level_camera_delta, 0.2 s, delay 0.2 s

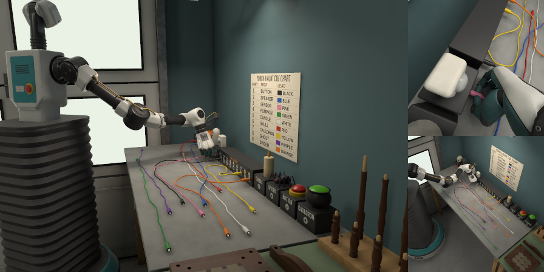R 34 405 1529, 18 90 39, 25 34 -91, 0, tips 15 37 105, 19 56 108, 7 45 62, -10 43 56, -22 42 51. Base. Camera 419, 0 19 98, 100 2 0

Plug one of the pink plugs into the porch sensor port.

R508497501501499499500t506523484i506477482m500500500r500500500l500500500 B500500500
